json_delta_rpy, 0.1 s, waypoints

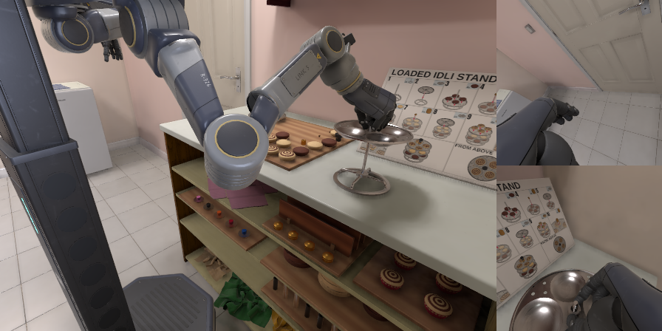R 427 -549 1040, 49 7 -87, 13 -99 0, 5, tips 16 32 124, 16 60 125, 6 45 62, -10 43 56, -22 42 51. L 335 504 1167, 0 0 -100, -79 -61 0, 96, tips 15 12 123, 21 -106 124, 4 -106 125, -13 -107 122, -28 -104 102. Base. Camera -237 -687 1230, 70 56 -44, 62 -78 -1

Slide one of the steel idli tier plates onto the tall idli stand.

{"right": {"position": {"x": 0.0, "y": 0.3, "z": -77.1}, "rotation": {"roll": 0.0, "pitch": 0.0, "yaw": -0.8}, "grip": 0.00, "thumb": {"thumb_x": 0.7, "thumb_y": 12.8, "thumb_z": -3.9}, "index": {"index_x": 1.9, "index_y": -12.1, "index_z": -3.9}, "middle": {"middle_x": -0.1, "middle_y": 0.2, "middle_z": 0.7}, "ring": {"ring_x": -0.1, "ring_y": 0.2, "ring_z": -0.1}, "little": {"little_x": 0.4, "little_y": 0.0, "little_z": -0.1}}, "left": {"position": {"x": -0.3, "y": 0.4, "z": -0.2}, "rotation": {"roll": -0.1, "pitch": 0.0, "yaw": 0.0}}, "base": {"forward": 0.9, "left": 0.4, "turn_left": 0.0}}
